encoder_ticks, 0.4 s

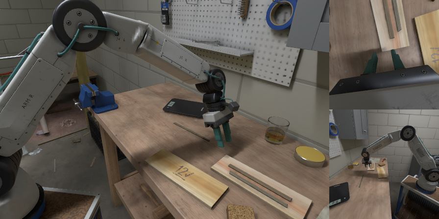R joints 59 35 87 -28 53 87, 520 -669 74, -25 -30 -92, -77 64 0, 38. Camera -109 -530 509, 89 11 -45, 13 -99 0
2721,2441,3041,1734,2655,3035,38

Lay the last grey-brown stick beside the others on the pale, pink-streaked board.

2620,2439,3048,1735,2690,3128,38
